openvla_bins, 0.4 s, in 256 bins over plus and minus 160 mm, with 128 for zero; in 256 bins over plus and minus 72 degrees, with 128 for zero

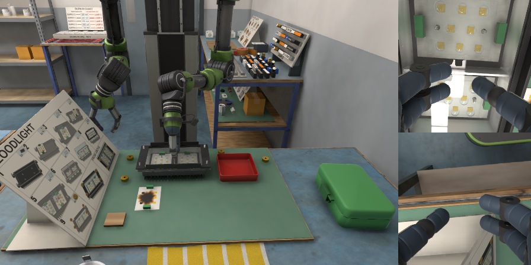R -361 -19 1003, -1 87 50, 100 -2 5, 30, tips 0 -24 145, 12 23 147, -12 22 146. L -87 68 888, 0 88 47, 5 47 -88, 20, tips 0 16 143, 12 -21 145, -12 -21 145. Base. Camera 1347, 1 -87 -50

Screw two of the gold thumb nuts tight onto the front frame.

128 128 128 128 128 128 60 128 128 128 128 128 128 128 128 128 128 127 130 128 128 128 60 128 135 130 128 125 130 128 125 130 128 128 128
